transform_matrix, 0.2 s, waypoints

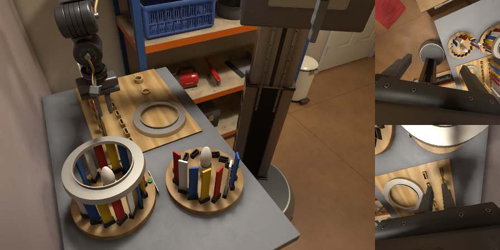R 345 -568 214, 0 0 -100, 57 -82 0, 20. L 457 -2 546, 0 0 -100, 0 -100 0, 110. Base. Camera 954 -221 759, -72 -10 -68, -14 99 0
right matrix: 0.821 0.571 -0.001 0.345 0.571 -0.821 0.002 -0.568 0.000 -0.003 -1.000 0.214; gripper: 0.020
left matrix: 1.000 0.001 0.000 0.457 0.001 -1.000 0.001 -0.002 0.000 -0.001 -1.000 0.546; gripper: 0.110
base: 0.000 0.000 0.000

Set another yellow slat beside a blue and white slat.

right matrix: 0.816 0.578 0.000 0.342 0.578 -0.816 -0.004 -0.587 -0.002 0.004 -1.000 0.190
left matrix: 1.000 0.001 0.000 0.458 0.001 -1.000 0.001 -0.001 0.000 -0.001 -1.000 0.545
